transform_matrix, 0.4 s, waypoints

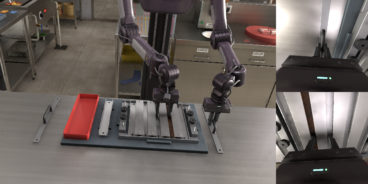R 472 11 44, 0 0 -100, 1 -100 0, 44. L 495 235 27, 0 0 -100, 1 -100 0, 9. Base. Camera 1433 -131 739, -85 2 -52, -2 100 7
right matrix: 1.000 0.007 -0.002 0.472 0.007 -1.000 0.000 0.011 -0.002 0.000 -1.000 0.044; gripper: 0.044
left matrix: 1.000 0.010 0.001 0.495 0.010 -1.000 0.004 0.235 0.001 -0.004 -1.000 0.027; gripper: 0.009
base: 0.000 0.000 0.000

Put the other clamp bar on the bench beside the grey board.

right matrix: 1.000 0.007 -0.002 0.472 0.007 -1.000 -0.001 0.011 -0.002 0.001 -1.000 0.044
left matrix: 1.000 0.011 0.002 0.496 0.011 -1.000 0.004 0.234 0.002 -0.004 -1.000 0.028; gripper: 0.000
